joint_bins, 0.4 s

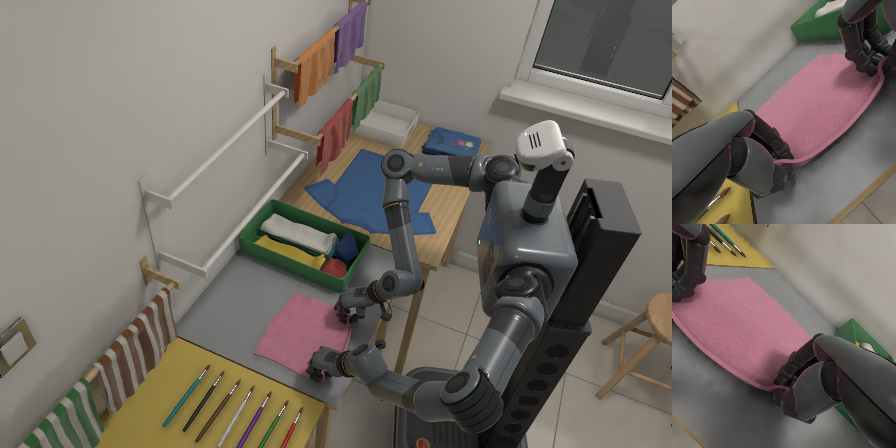R joints 77 32 -109 117 28 -83 129, 455 28 18, 5 -2 -100, 99 -15 5, 2, tips 17 41 122, 25 59 124, 6 60 123, -13 57 121. L joints 65 83 -112 117 -8 -20 98, 501 217 17, 7 -4 -100, -90 43 -8, 0, tips 18 -43 121, 25 -58 123, 6 -58 123, -13 -55 121. Torso joints 618. Base. Camera 465 1039 1346, 4 -73 -68, -99 -12 7

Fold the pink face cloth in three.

128 129 129 129 129 129 128 0 128 128 128 128 127 128 128 127 128 128 127 128 129 128 127 128 129 128 127 0 128 127 127 128 129 128 128 128 128 128 128 128 128 128 128 128
